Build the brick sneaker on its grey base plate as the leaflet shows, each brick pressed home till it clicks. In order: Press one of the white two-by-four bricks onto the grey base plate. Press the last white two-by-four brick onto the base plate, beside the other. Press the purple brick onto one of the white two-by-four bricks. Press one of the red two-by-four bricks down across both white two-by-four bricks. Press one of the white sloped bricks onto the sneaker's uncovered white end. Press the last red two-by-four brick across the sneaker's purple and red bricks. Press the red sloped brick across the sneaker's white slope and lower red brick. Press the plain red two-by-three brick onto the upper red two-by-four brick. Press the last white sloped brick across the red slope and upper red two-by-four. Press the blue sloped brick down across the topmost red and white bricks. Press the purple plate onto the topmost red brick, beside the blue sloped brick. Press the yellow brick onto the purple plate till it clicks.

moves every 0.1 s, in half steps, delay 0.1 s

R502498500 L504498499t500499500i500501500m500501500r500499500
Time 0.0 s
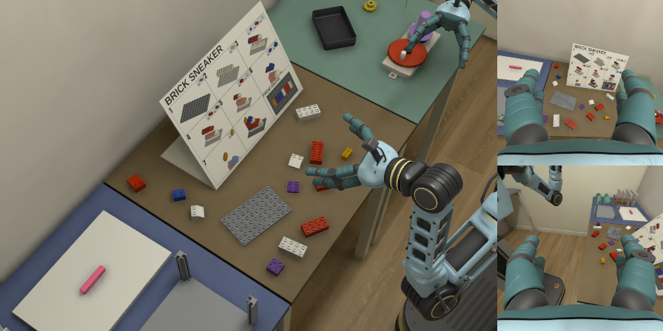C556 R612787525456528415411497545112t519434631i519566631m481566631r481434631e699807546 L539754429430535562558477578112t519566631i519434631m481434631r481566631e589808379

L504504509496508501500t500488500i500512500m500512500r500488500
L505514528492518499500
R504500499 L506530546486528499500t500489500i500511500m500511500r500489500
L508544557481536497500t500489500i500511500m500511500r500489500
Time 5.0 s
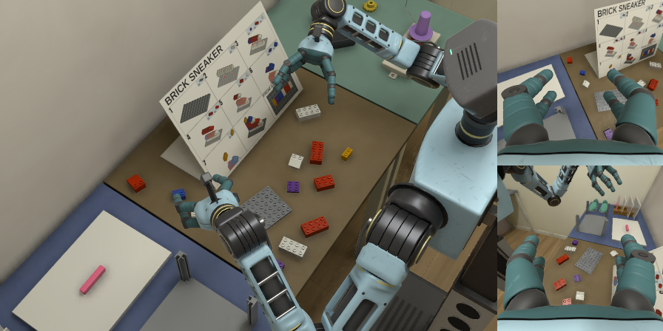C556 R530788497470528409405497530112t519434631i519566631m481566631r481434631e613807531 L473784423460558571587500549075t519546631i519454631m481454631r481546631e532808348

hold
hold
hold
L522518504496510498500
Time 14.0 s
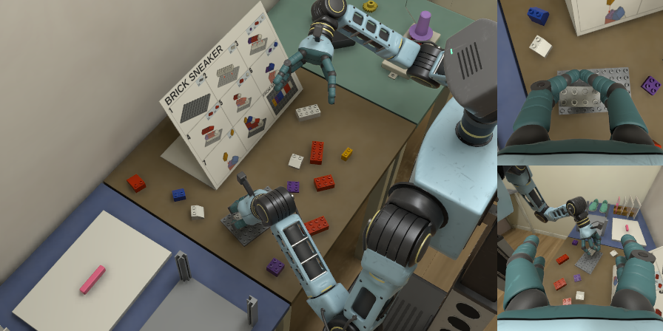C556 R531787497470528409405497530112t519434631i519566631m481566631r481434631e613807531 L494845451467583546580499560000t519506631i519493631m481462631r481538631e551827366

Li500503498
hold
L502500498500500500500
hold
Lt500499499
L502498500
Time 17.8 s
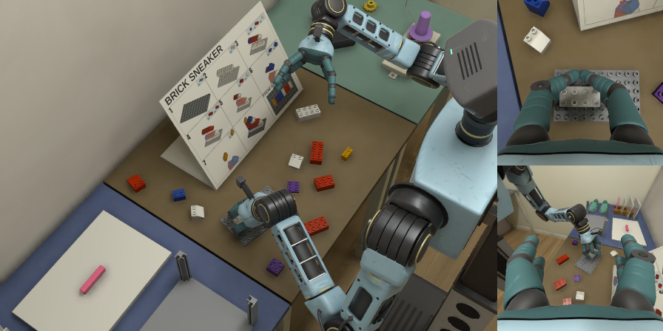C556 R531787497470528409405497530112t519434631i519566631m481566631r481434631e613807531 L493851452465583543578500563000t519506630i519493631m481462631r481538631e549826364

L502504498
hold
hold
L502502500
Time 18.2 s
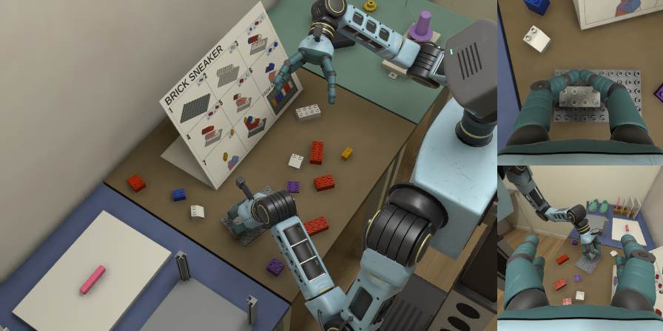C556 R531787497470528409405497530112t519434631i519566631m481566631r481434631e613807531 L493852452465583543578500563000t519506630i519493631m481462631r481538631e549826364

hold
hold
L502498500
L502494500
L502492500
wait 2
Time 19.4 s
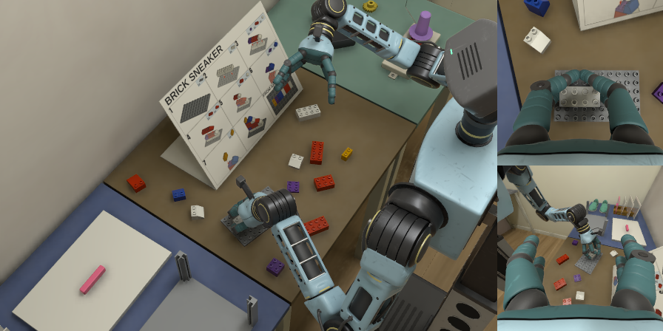C556 R531787497470528409405497530112t519434631i519566631m481566631r481434631e613807531 L493851452465583543578500563000t519506630i519493631m481462631r481538631e549826364

L502502498
L502502498
L502504498
hold
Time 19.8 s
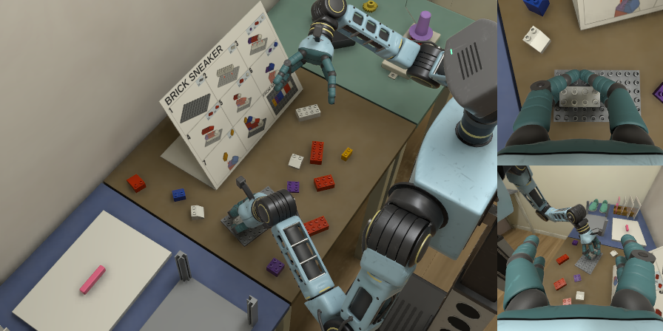C556 R531787497470528409405497530112t519434631i519566631m481566631r481434631e613807531 L493851452465583543578500563000t519506630i519493631m481462631r481538631e549826364

L502502500
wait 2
Lt500500499i500502499r500494500
Lt500511502i500490501m500503500r500497500
Lt500528502i500473502m500498500r500502500
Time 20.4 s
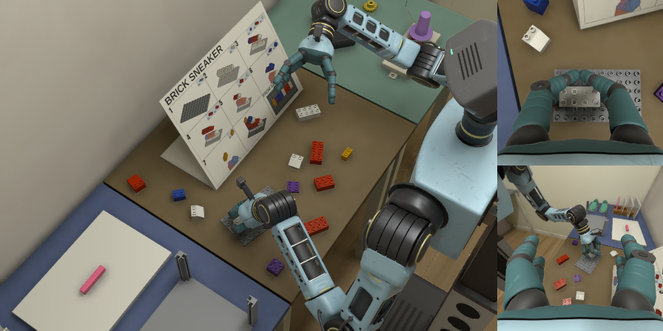C556 R531787497470528409405497530112t519434631i519566631m481566631r481434631e613807531 L493852452465583543578500563000t519506630i519493631m481462631r481538631e549826364

Lt500532501i500465501m500496500r500505500
Lt500528499i500471500m500496500r500506500
Lm500496500
Lm500498500r500502500
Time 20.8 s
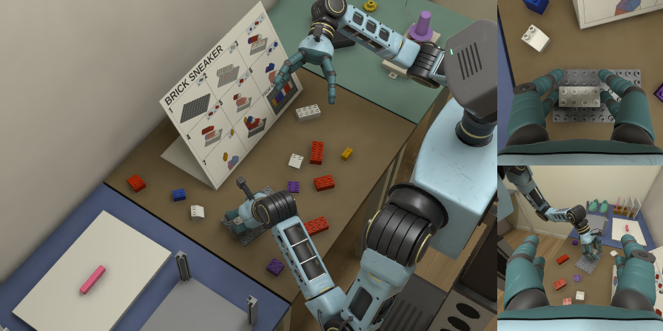C556 R531787497470528409405497530112t519434631i519566631m481566631r481434631e613807531 L493852452465583543578500563057t519537632i519464632m481459631r481541631e549826364

Lt500502500i500498499
L502494498
L502484498
L502472498t500492500i500507500m500508500r500492500
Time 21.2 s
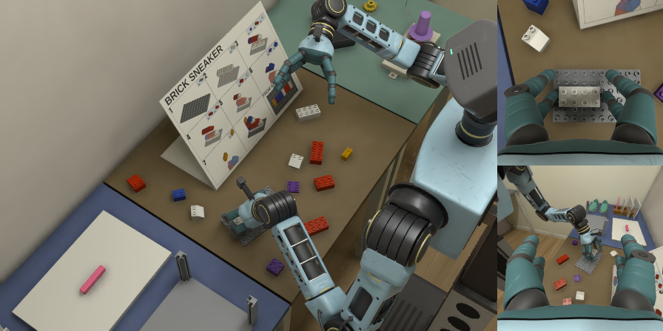C556 R531787497470528409405497530112t519434631i519566631m481566631r481434631e613807531 L493852452465583543578500563070t519544631i519457631m481457631r481543631e549826364

L502466498t500489500i500512500m500512500r500488500
L502468498t500489500i500512500m500512500
L502478496t500488500i500512500m500512500r500488500
Lt500488500i500512500m500512500r500488500
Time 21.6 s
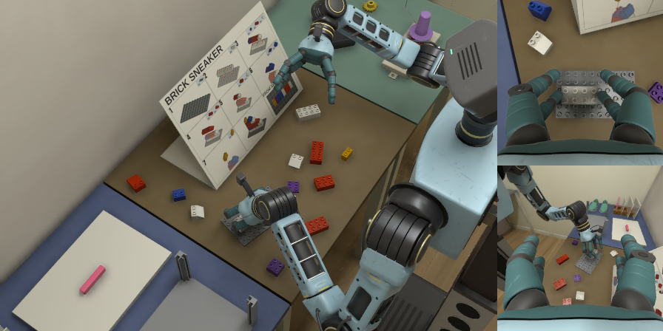C556 R531787497470528409405497530112t519434631i519566631m481566631r481434631e613807531 L493847452465583543578500563052t519534631i519466631m481466631r481534631e548826364

Lt500487500i500512500m500512500r500488500
Lt500487500i500513500m500512500r500487500
Lt500497499i500504499m500504499r500496499
Lt500490496i500515495m500515495r500485495
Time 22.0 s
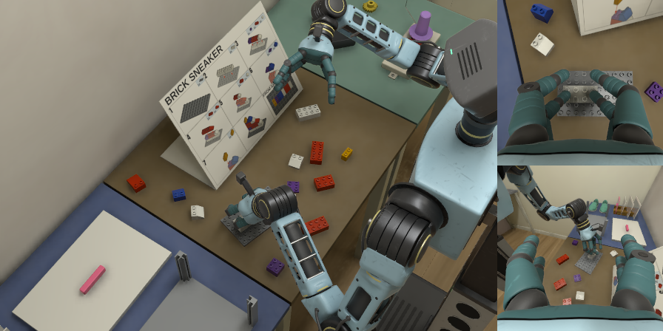C556 R531787497470528409405497530112t519434631i519566631m481566631r481434631e613807531 L493846452465583543578500563024t519520632i519479631m481479631r481521631e547826364

Lt500495500i500506500m500505500r500494500
Lt500497501i500503501m500503501r500497501
Lt500499502i500500502m500500502r500499502
Lt500494498i500509497m500509497r500491497
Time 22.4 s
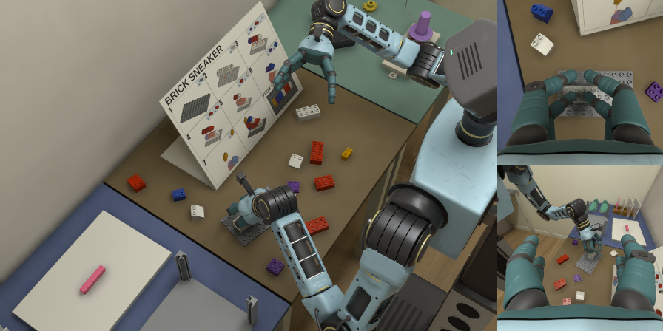C556 R531787497470528409405497530112t519434631i519566631m481566631r481434631e613807531 L493846452465583543578500563010t519513631i519487631m481486631r481513631e547826364

L502500498t500498500i500501500m500501500r500499500
L502506498t500495500i500504500m500504500r500496500
L502512498i500501502m500501502
L502518498t500496500i500503501r500497501
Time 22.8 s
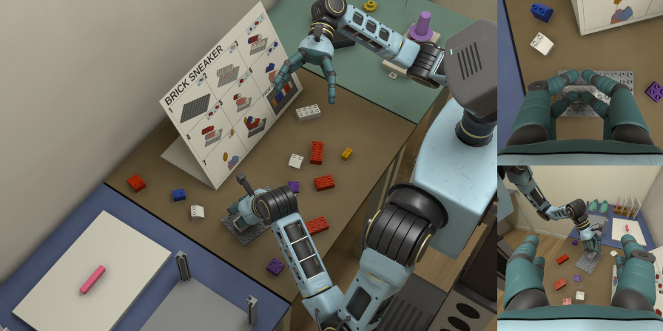C556 R531787497470528409405497530112t519434631i519566631m481566631r481434631e613807531 L493846452465583543578500563002t519509631i519491630m481490630r481509630e548826364

L502518500t500496500i500504500m500504500r500496500e512504502
L502518500i500504500m500502500r500496500
L500524500t500495498i500508496m500509496r500493497
L498524500500500500500t500496498i500506497m500507498r500495498
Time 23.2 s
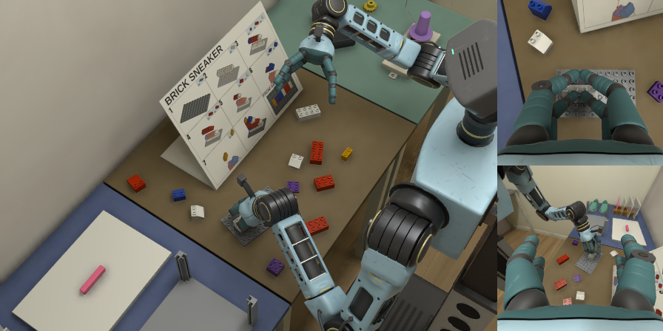C556 R531787497470528409405497530112t519434631i519566631m481566631r481434631e613807531 L494848452464583544578500563000t519506632i519493632m481491631r481507631e549826364

L498526500i500506497
hold
hold
Lm500504499r500498499
Lt500497499
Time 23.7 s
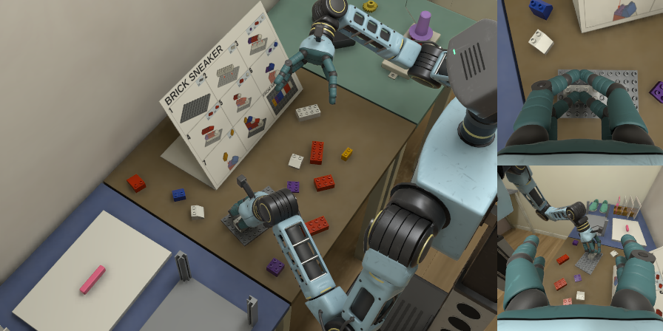C556 R531787497470528409405497530112t519434631i519566631m481566631r481434631e613807531 L493849451464582543578501563000t519505631i519493631m481493630r481505630e549826364

hold
Li500505498m500503500r500499500
hold
Lt500497499
R500506504502504500500t500508500i500492500m500492500r500508500 L502514500t500499499i500504498m500501500r500501500
R504522520504514498500t500512500i500488500m500488500r500512500 L502488500t500507500i500495500m500493502r500509502
R509538538508526496500t500511500 L498458494504506500500t500519500i500483500m500481502r500521502
R513542552510536494500t500511499i500489499m500489499r500511499 L488420482508516504500t500523500i500476500m500475502r500527502e476484483
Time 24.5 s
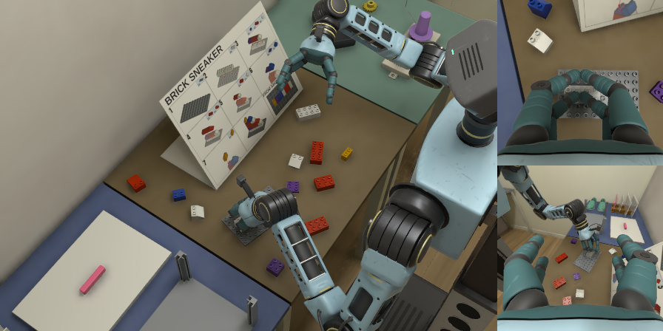C556 R531790499466529410406497534098t519443631i519558632m481558632r481442632e615808531 L493848451465583543578500563001t519509631i519492631m481491630r481508630e549826364

R519536558512542492500t500511500i500489500m500489500r500511500 L481398466512528508500t500519500r500521501e469474465
R521530560514546492500t500511500i500489500m500489500r500511500 L475398457514536510500i500488500r500512500e471468455
R517528562514546490500t500512500i500488500m500488500r500512500 L469410451516540510500m500496500r500504500e475466451
R515530562512546490500t500512500i500489500m500489500r500511500 L465424449518542510500t500501500e483468454
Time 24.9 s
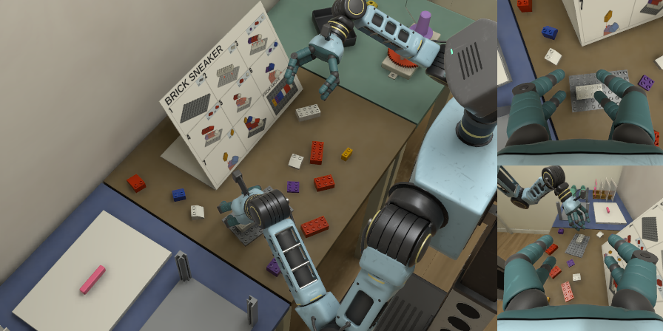C556 R533796509448537423417498556074t519456631i519546631m481546631r481454631e626810533 L490833447469579553587500550044t519530631i519470631m481469631r481531631e544823359

R513536562512546490500t500512500i500489500m500489500r500511500 L463434449518542508500e487472460
R515546562510548488500t500505500i500489500m500489500r500511500 L465444449520542508500t500499500r500499500
R515558562510548488500t500505500i500495500m500495500r500505500 L465450447520542506500
R515576562510546486500i500495500m500495500r500505500 L465456447520542504500m500501500
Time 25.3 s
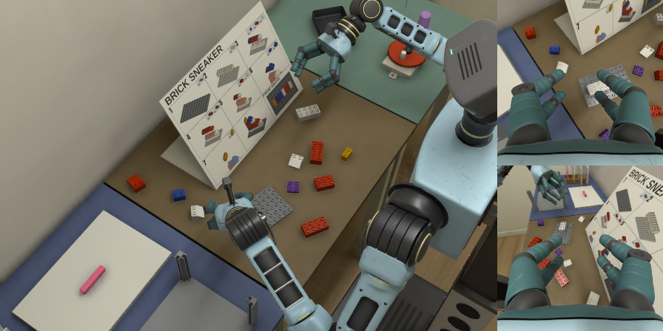C556 R535802520432545442434499575050t519467631i519533631m481533631r481467631e638810534 L484822439481571567596500528045t519531631i519470631m481469631r481531631e542818352

R513594560508544486500t500505499i500495499m500495499r500505499 L463456445520542504500r500499500
R511610554508542488500t500501500i500498500m500498500r500502500 L459456445520542502500
R509622546506538488500 L459454445520540502500
R509628536506534490500 L463454449516534502500
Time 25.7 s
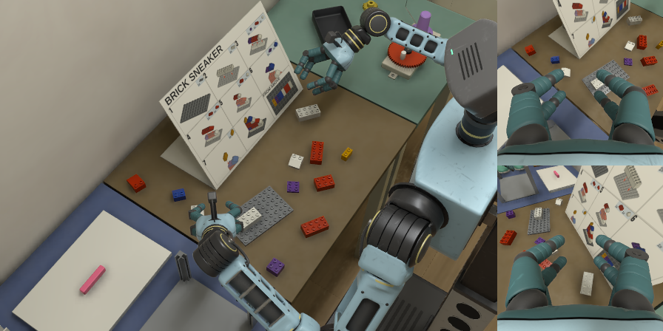C556 R536818530424552462455500589043t519471631i519530631m481530631r481470631e648811531 L478815430497563578600499504044t519530631i519470631m481469631r481531631e538814350

R509626528504528490500 L471458459512526502500
R506614518502520494500 L483472472
R504592510502514494500 L494484486504506500500
R504558504
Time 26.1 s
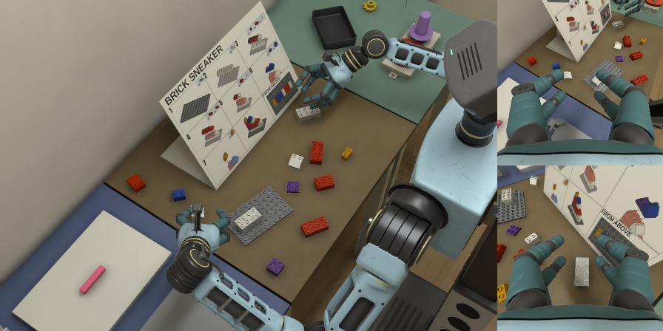C556 R537838535422556474469500595044t519470631i519530631m481530631r481470631e652814526 L473809423508558581600500490044t519530631i519470631m481469631r481530631e532810350

hold
L502500500
R502502500
hold
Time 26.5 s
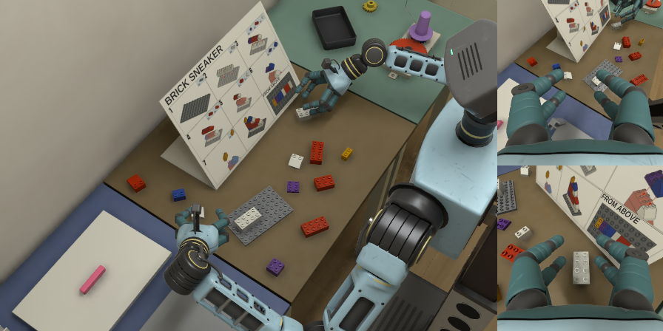C556 R537843535422557476471500596044t519470631i519530631m481530631r481470631e653816524 L473809423508557582599500490044t519530631i519470631m481469631r481530631e532810350

hold
hold
hold
R504496500
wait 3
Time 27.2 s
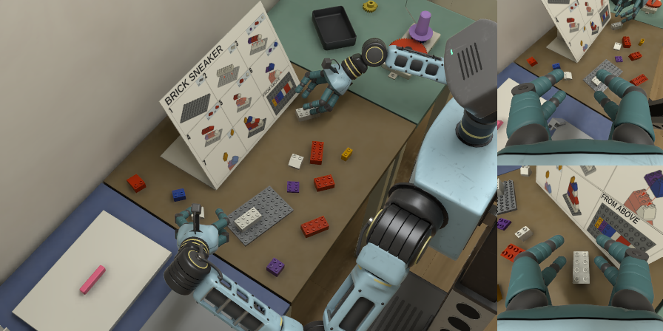C556 R537843535422558476471500596044t519470631i519530631m481530631r481470631e653816524 L473809423508557582600500490044t519530631i519470631m481469631r481530631e532810350

R502522500500502500500
R502544502t500505500i500495500m500495500r500505500
R502556502
R502552502t500505500i500494500m500494500r500505500 L502498500
R502536500t500505500i500494500m500494500r500506500
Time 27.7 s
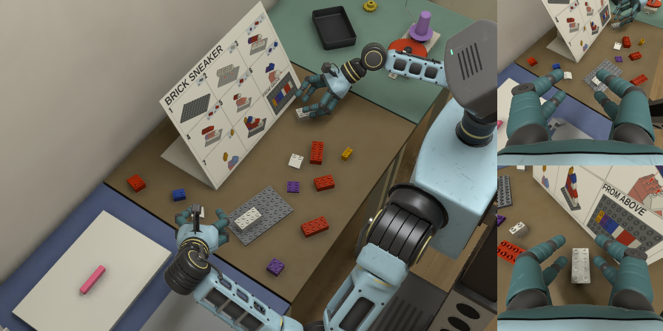C556 R537849535422558477472500596038t519473631i519528631m481528631r481472631e652817522 L473809423508557582600500490044t519530631i519470631m481469631r481530631e532810350

Rt500505500i500494500m500494500r500506500
Rt500505500i500494500m500494500r500506500
Rt500505500i500494500m500497500r500503500
R502500500t500505500i500494500m500499500r500500499
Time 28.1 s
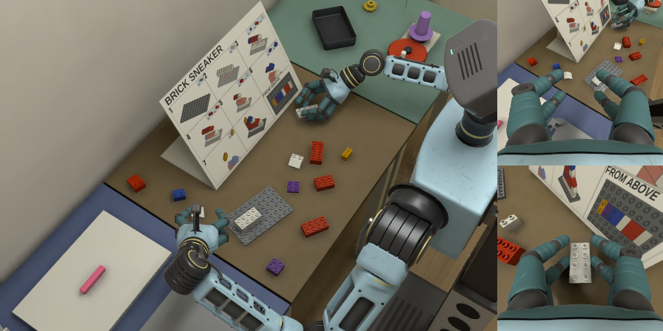C556 R537853536422558477472500596026t519479631i519521631m481523632r481477632e652818521 L473809423508557582600500490044t519530631i519470631m481469631r481530631e532810350

Rt500505500i500494500r500500499
Rt500505500i500494500m500499499
Rt500505500i500494500
R502500500500500502500t500505500i500494500
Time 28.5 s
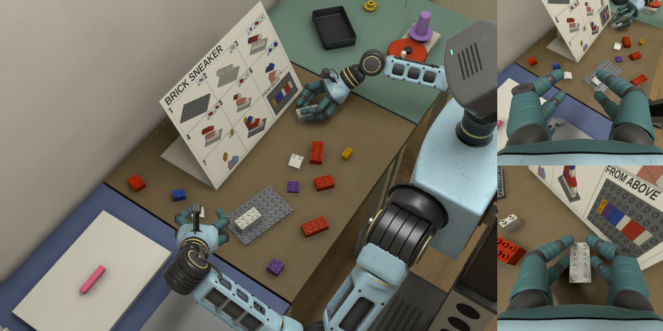C556 R537853536422558477472500596014t519485631i519515631m481523632r481477631e652818521 L473809423508557582600500490044t519530631i519470631m481469631r481530631e532810350

Rt500505500i500494500
Rt500506500i500494500r500501500
Rt500506500i500494500r500501500
Rt500501500i500498499m500498500
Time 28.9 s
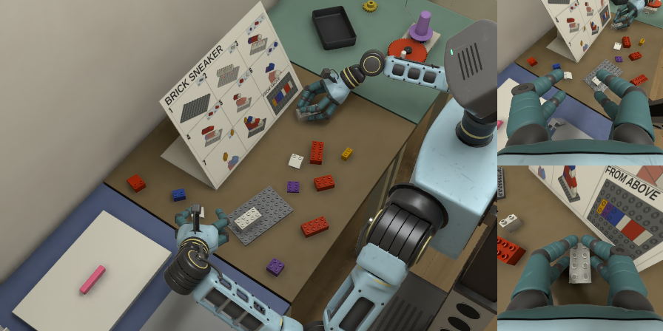C556 R537853536421557477472500596001t519491631i519508631m481523631r481477631e652818521 L473809423508557582600500490044t519530631i519470631m481469631r481530631e532810350

Rt500506497i500490495m500488497r500512497
Rt500508495i500486492m500484495r500516495
R502494500t500509494i500485491m500483494r500517494
R502478500t500502498i500495497m500494498r500506498
R502456500t500500499i500498499m500496499r500504499
R502442500i500499499
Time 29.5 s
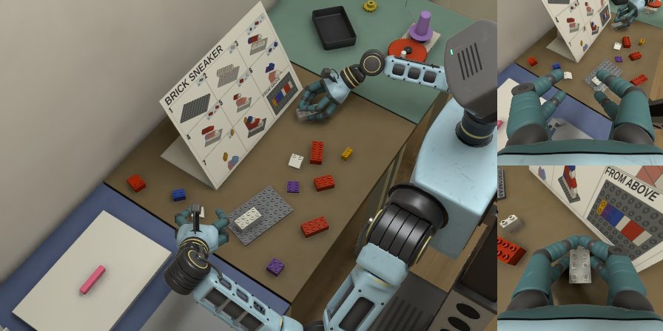C556 R537852536421557477472500596000t519493630i519505630m481521631r481478631e652818521 L473809423508557582600500490044t519530631i519470631m481469631r481530631e532810350

R502442500t500501500
R502458498t500501500
hold
hold
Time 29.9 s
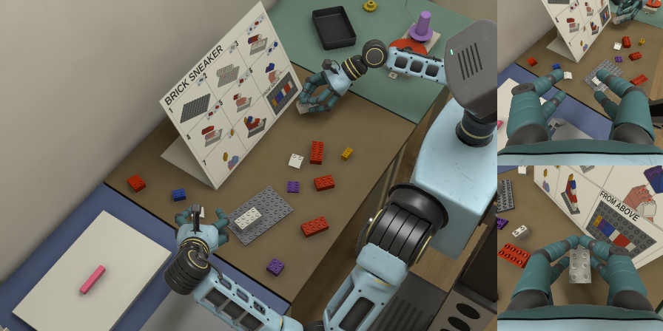C556 R537844536421557477472500596000t519492630i519506630m481522631r481477631e653816523 L473809423508557582600500490044t519530631i519470631m481469631r481530631e532810350

R502496500
Ri500497499
hold
R502498498t500502500
R496484484500496500500i500497499
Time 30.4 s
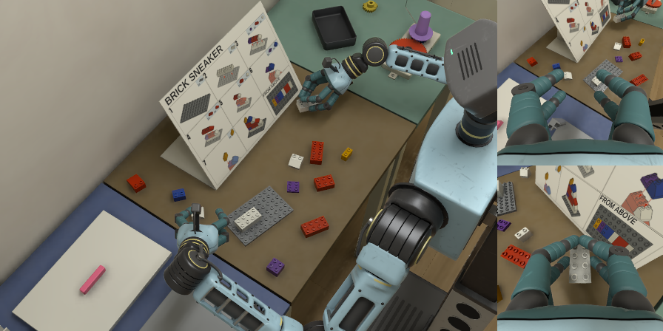C556 R537843536421557477472500596000t519492630i519506630m481521631r481477631e653816524 L473809423508557582600500490044t519530631i519470631m481469631r481530631e532810350

R487466464500492500500t500502499
R475458435500486500500t500502499
R466460409500484500500
R458468393500484500500
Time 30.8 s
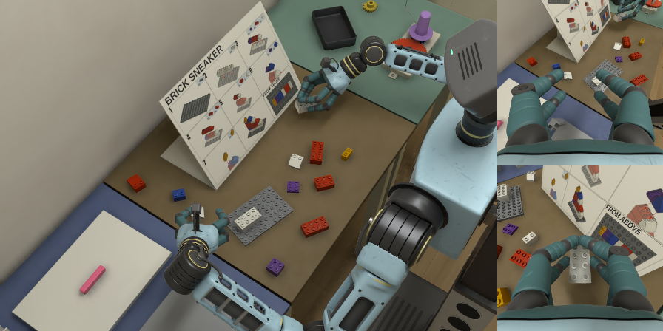C556 R535839531422557474468500595000t519493630i519506630m481522631r481477631e651816524 L473809423508557582600500490044t519530631i519470631m481469631r481530631e532810350

R456476385500484500500
R454484381500484500500
R453488379500484500500
R453494379500484500500
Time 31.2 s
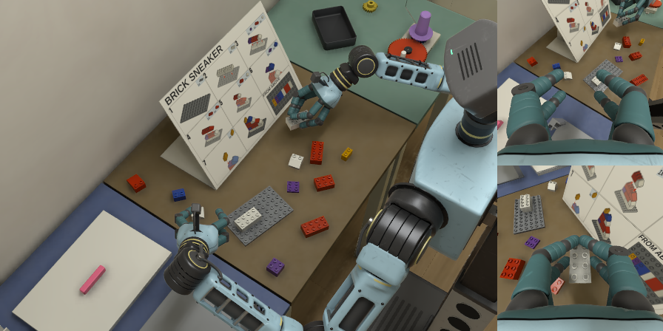C556 R528835512425558467460500592000t519493630i519506630m481522631r481477631e644819523 L473809423508557582600500490044t519530631i519470631m481469631r481530631e532810350

R455498379500484500500
R455502379500486500500
R455504379500486500500
R453510379498484502500
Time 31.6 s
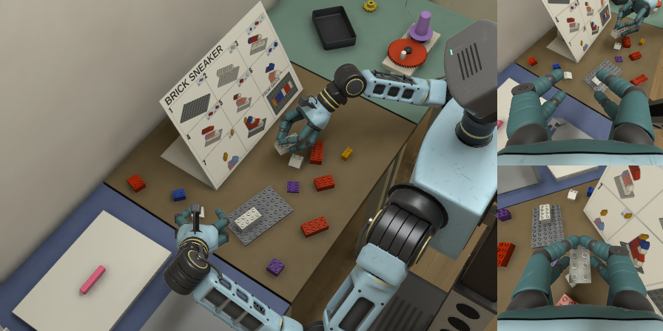C556 R520834492428558461452500588000t519493630i519506630m481522631r481477631e633823518 L473809423508557582600500490044t519530631i519470631m481469631r481530631e532810350

R456514381500484502500
R458524385500484500500
R460532393500484500500
R468540411500486500500
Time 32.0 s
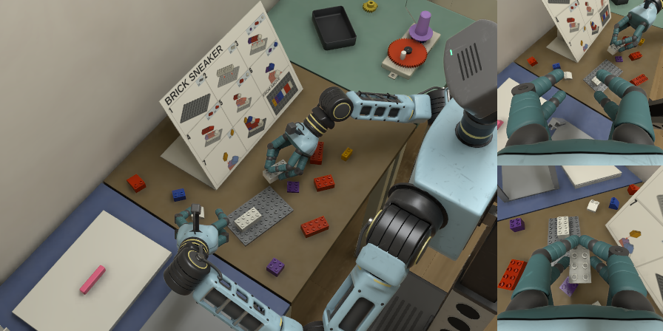C556 R512837473432558455445500583000t519493630i519506630m481522631r481477631e622825510 L473809423508557582600500490044t519530631i519470631m481469631r481530631e532810350

R477542434500488500500
R487534462
hold
hold
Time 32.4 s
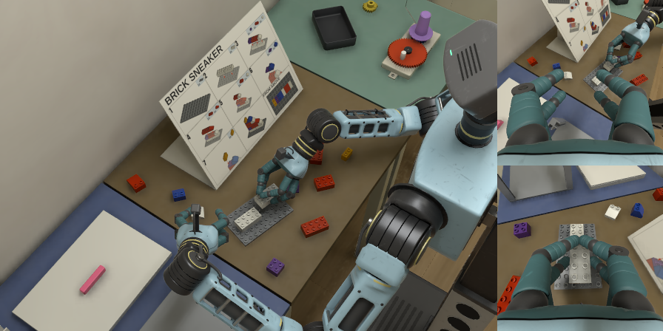C556 R507843460436558450439500579000t519493630i519506630m481522631r481477631e616826504 L473809423508557582600500490044t519530631i519470631m481469631r481530631e532810350

hold
R504500500
hold
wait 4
R504510500498498502500
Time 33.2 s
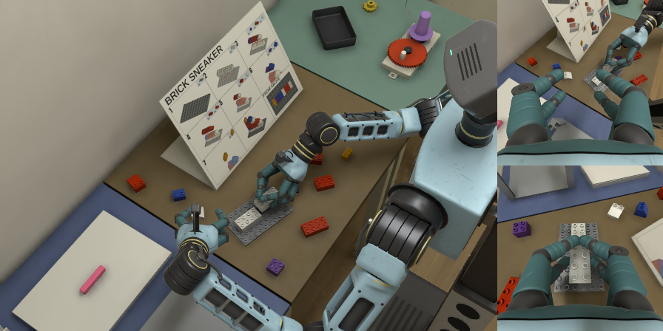C556 R507845459436558450439500579000t519493630i519506630m481522631r481477631e616826503 L473809423508557582600500490044t519530631i519470631m481469631r481530631e532810350

R504520500
R504528500
R504526500
R504518500498500500500
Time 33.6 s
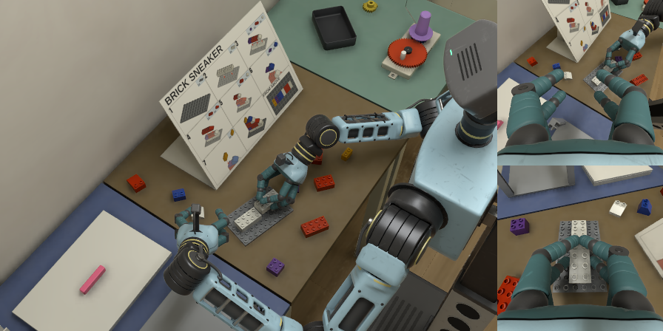C556 R507848459436557449438500578000t519493630i519506630m481522631r481477631e617826503 L473809423508557582600500490044t519530631i519470631m481469631r481530631e532810350

hold
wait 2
R502500500
hold
hold
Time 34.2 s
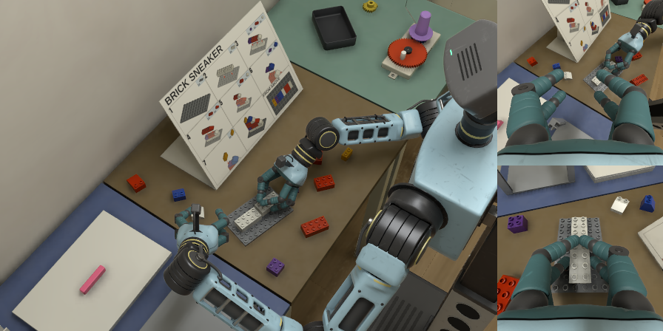C556 R507850459436557449438501578000t519493630i519506630m481522631r481477631e617827503 L473809423508557582600500490044t519530631i519470631m481469631r481530631e532810350

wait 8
R500498498
R500500496
hold
R500502498
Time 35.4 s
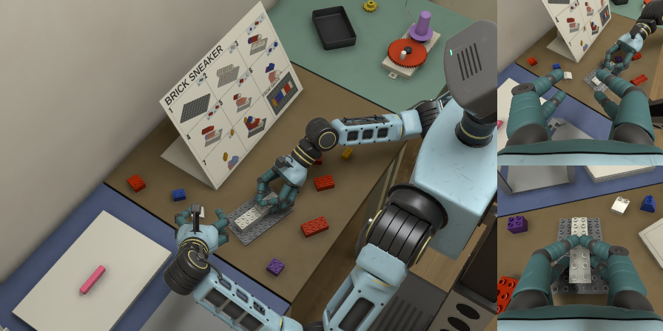C556 R507850459436557449438501578000t519493630i519506630m481522631r481477631e617827503 L473809423508557582600500490044t519530631i519470631m481469631r481530631e532810350

R502504500
hold
R502504500
hold
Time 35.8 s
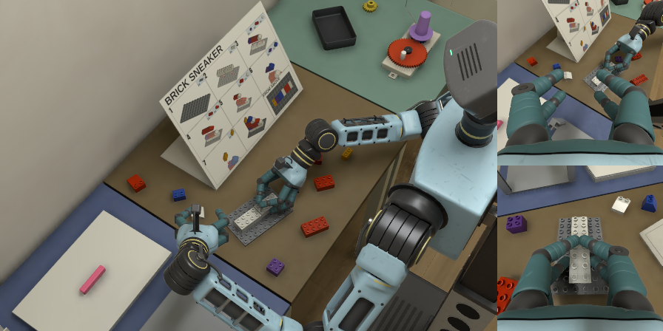C556 R507851458436557449438501578000t519493630i519506630m481522631r481477631e617827502 L473809423508557582600500490044t519530631i519470631m481469631r481530631e532810350

R502504500
hold
hold
R502502500502498500500
hold
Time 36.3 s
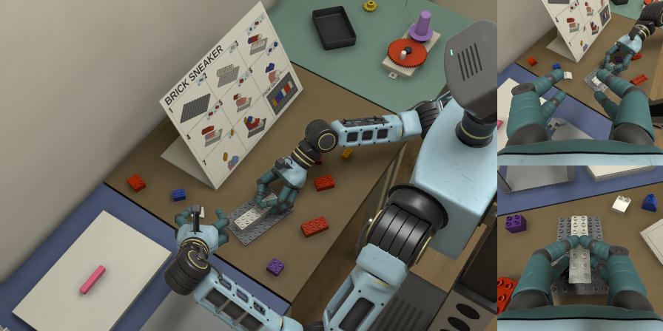C556 R507851458436557449438501578000t519493630i519506630m481521631r481477631e617827502 L473809423508557582600500490044t519530631i519470631m481469631r481530631e532810350

hold
R502502502500500500500
hold
Ri500497499
Rt500496500i500504500m500498499r500502499
Rt500486501i500514501m500503500r500498500
Rt500481501i500520501m500506500r500496500
